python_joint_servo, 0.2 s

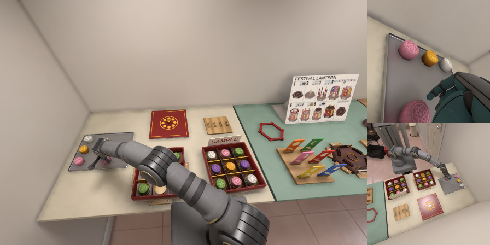R joints -53 68 5 51 -21 25 23, 433 532 41, 0 0 -100, 69 73 0, 35, tips 13 6 105, 13 72 105, 5 36 62. Torso joints 580. Base. Head -5 48. Camera 19 154 731, 67 -6 -74, -8 -100 0
arm.servo_j([-0.921, 1.180, 0.091, 0.898, -0.370, 0.441, 0.400])
arm.gripper.move(0.035)
arm.move_thumb(0.013, 0.006, 0.105)
arm.move_index(0.013, 0.072, 0.105)
arm.move_middle(0.005, 0.036, 0.062)
torso.move(0.580)
base.move(0.000, 0.000, 0.000)
head.move(-0.081, 0.830)

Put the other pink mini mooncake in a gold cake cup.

arm.servo_j([-0.926, 1.200, 0.084, 0.891, -0.372, 0.427, 0.408])
arm.gripper.move(0.036)
arm.move_index(0.013, 0.073, 0.105)
head.move(-0.083, 0.830)
